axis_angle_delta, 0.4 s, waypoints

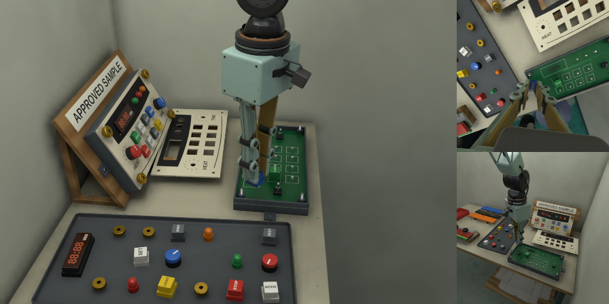R 735 -32 100, 0 2 -100, -53 -85 -2, 20. Base. Camera 706 673 604, 10 -83 -56, -99 -12 0

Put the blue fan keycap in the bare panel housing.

position: -1.9 -9.8 0.0; rotation: -0.02 0.02 -1.00 30.1; gripper: 1.1
base: 0.0 0.0 0.0
